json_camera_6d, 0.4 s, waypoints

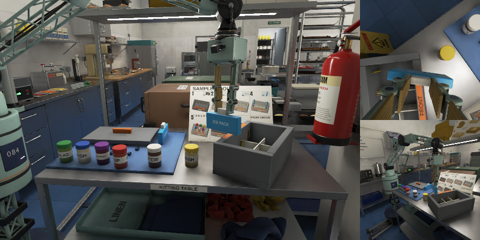R 165 -51 872, -1 98 20, -64 -16 75, 43. Base. Camera 1302, -2 -96 -28
{"arm": {"position": [0.165, -0.051, 0.872], "rotation": [-0.770, 0.119, -0.627, -0.638, -0.157, 0.754], "gripper": 0.043}, "base": [0.000, 0.000, 0.000]}

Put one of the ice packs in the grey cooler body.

{"arm": {"position": [0.221, -0.023, 0.798], "rotation": [-0.596, 0.169, -0.785, -0.802, -0.068, 0.594], "gripper": 0.032}, "base": [0.000, 0.000, 0.000]}
